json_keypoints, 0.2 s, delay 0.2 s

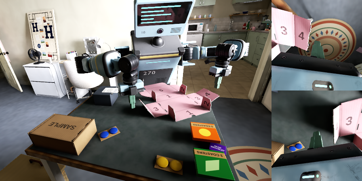R 547 -220 69, 0 1 -100, -23 97 1, 0. L 426 297 66, 0 0 -100, -22 97 0, 0. Base. Camera 1116 -242 419, -90 7 -43, 10 99 -6
{"right": {"points": [546.4, -221.1, 188.7, 549.2, -229.9, 68.6, 544.5, -210.4, 68.8]}, "left": {"points": [425.7, 297.0, 186.1, 423.3, 306.6, 66.1, 427.8, 287.1, 66.1]}, "base": [0.0, 0.0, 0.000]}

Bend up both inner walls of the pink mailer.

{"right": {"points": [517.1, -176.8, 221.5, 521.3, -191.9, 101.4, 513.9, -160.6, 101.5]}, "left": {"points": [425.8, 296.8, 186.2, 423.3, 306.4, 66.2, 427.8, 286.9, 66.2]}}
